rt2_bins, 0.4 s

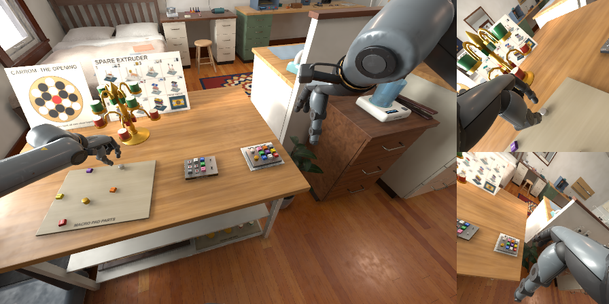R 493 -154 1142, 0 0 -100, 100 0 0, 96, tips 17 -13 122, 29 106 123, 6 107 125, -18 107 121. L 572 470 881, 3 -2 -100, -100 5 -3, 9, tips 17 -28 124, 25 -64 125, 6 -44 75, -13 -40 66. Camera 131 6 1404, 69 5 -72, 7 -100 0

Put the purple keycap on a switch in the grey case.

0 128 128 128 128 128 128 0 128 128 128 128 128 128 128 128 128 128 128 128 120 191 118 128 128 183 231 128 128 128 128 128 128 128 128 128 128 128 128
